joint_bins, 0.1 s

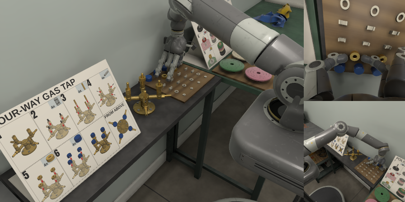R joints 6 70 -46 68 -107 -75 48, 652 -334 20, 0 4 -100, -12 99 4, 35, tips 0 -30 158, 30 122 159, 0 28 160, -30 125 157. Torso joints 755. Base. Camera 8 666 727, 49 -62 -61, -79 -62 0

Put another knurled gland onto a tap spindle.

126 128 127 131 128 132 127 59 128 128 128 128 128 128 128 128 128 128 128 128 128 128 128 128
